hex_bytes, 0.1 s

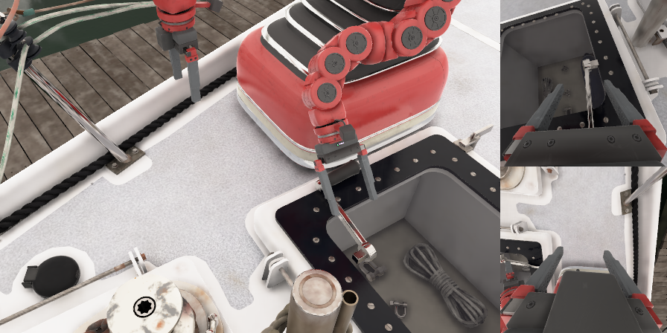R -137 542 752, 0 100 0, -50 0 86, 80. L 211 713 574, 31 74 -59, -92 7 -39, 80. Camera 877, 0 73 69, 100 1 0

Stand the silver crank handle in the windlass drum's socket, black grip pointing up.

7FF8048318008008000007E9808829800800800000
